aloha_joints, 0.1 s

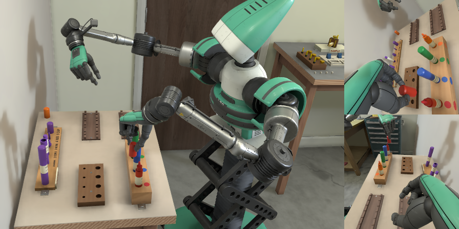R joints 97 49 -65 57 127 -102 -26, 530 -270 186, -48 31 -82, 53 85 0, 21, tips 15 22 124, 15 72 126, 7 43 74, -10 40 66, -22 39 60. L joints 91 47 -55 87 99 -83 -40, 566 166 183, 18 1 -98, -23 97 -3, 9, tips 15 -31 124, 15 -64 125, 6 -45 63, -10 -42 56, -22 -41 51. Torso joints 220. Base. Camera 956 1001 843, -45 -73 -51, -88 47 9
[1.592, 0.816, -0.955, 1.519, 1.737, -1.447, -0.698, 0.09, 0.015, -0.031, 0.124, 0.015, -0.064, 0.125, 0.006, -0.045, 0.063, -0.010, -0.042, 0.056, -0.022, -0.041, 0.051, 1.697, 0.861, -1.136, 1.001, 2.208, -1.782, -0.452, 0.22, 0.015, 0.022, 0.124, 0.015, 0.072, 0.126, 0.007, 0.043, 0.074, -0.010, 0.040, 0.066, -0.022, 0.039, 0.060, 0.220, 0.000, 0.000, 0.000]

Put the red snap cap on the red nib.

[1.587, 0.877, -0.955, 1.549, 1.775, -1.454, -0.717, 0.00, 0.016, -0.039, 0.121, 0.017, -0.054, 0.122, 0.006, -0.044, 0.063, -0.010, -0.042, 0.056, -0.021, -0.041, 0.052, 1.694, 0.860, -1.137, 0.997, 2.208, -1.781, -0.456, 0.22, 0.015, 0.022, 0.124, 0.016, 0.073, 0.125, 0.007, 0.043, 0.074, -0.010, 0.040, 0.065, -0.021, 0.039, 0.060, 0.221, 0.000, 0.000, 0.000]
